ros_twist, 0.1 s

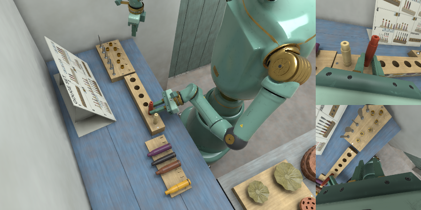R 498 -263 1017, 6 -2 -100, -34 -94 -1, 26. L 474 89 845, 92 3 -40, 4 -100 0, 21. Base. Camera 621 643 1814, -16 -50 -85, -98 21 6

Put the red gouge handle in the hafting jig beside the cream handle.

right_twist: {linear: {x: 0.000, y: 0.000, z: 0.000}, angular: {x: 0.00, y: 0.00, z: 0.00}}
right_gripper: {position: 0.026}
left_twist: {linear: {x: -0.001, y: 0.000, z: -0.054}, angular: {x: 0.00, y: 0.00, z: 0.00}}
left_gripper: {position: 0.000}
cmd_vel: {linear: {x: 0.000, y: 0.000}, angular: {z: 0.00}}
